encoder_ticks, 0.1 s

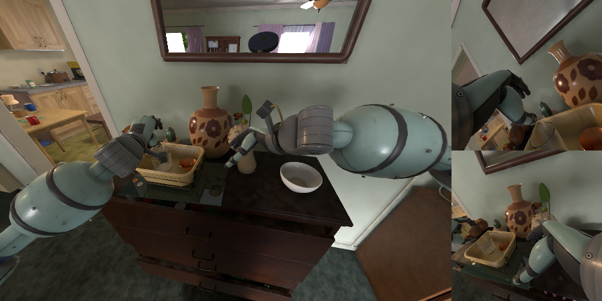R joints 89 52 -73 137 54 -72 120, 484 -65 223, 19 67 -72, 96 -27 0, 87, tips 15 -4 124, 21 98 126, 4 98 126, -13 98 121. L joints 52 40 -45 124 -1 -74 58, 633 176 215, 74 1 -67, -67 -1 -74, 45, tips 15 -17 125, 24 -77 125, 6 -77 125, -10 -40 66. Torso joints 453. Camera 138 -10 459, 83 -9 -54, -11 -99 0
3062,2641,1218,3606,2657,1224,3413,87,15,-4,124,21,98,126,4,98,126,-13,98,121,2636,2508,1536,3458,2036,1208,2707,45,15,-17,125,24,-77,125,6,-77,125,-10,-40,66,453

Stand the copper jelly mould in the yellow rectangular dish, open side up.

done
